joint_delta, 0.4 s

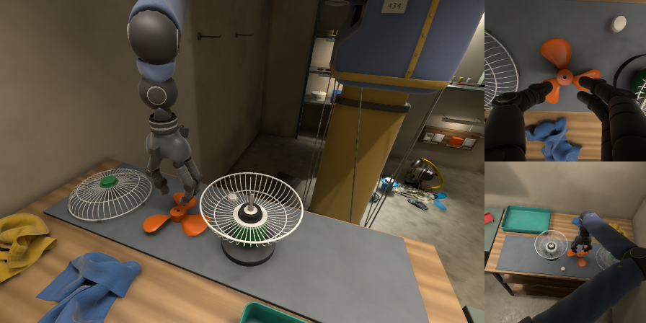R joints 96 51 -123 88 -62 5 34, 784 -484 107, -1 1 -100, -4 100 1, 46, tips 0 -35 177, 15 34 178, -15 34 178. Torso joints 860. Base. Camera 1147 -139 490, -79 -34 -51, -41 91 4

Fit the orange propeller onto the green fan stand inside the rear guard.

R486498499492513494486500t500500500i500500500m500500500 B500500500
